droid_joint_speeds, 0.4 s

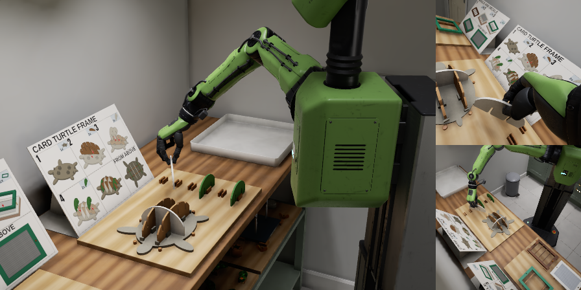R joints -51 105 72 28 104, 441 -563 153, -2 11 -99, 99 11 0, 1, tips 15 39 124, 24 54 125, 6 55 125, -10 42 56. Torso joints 776. Base. Camera 272 973 872, 1 -92 -40, -100 -1 0

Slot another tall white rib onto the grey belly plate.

[0.04, 0.17, 0.21, 0.40, -0.62, 1.00, 0.000, 0.000, 0.000, 0.000, 0.000, 0.000, 0.000, 0.000, 0.000, 0.000, 0.000, 0.000, 0.001, 0.000, 0.000, 0.000]
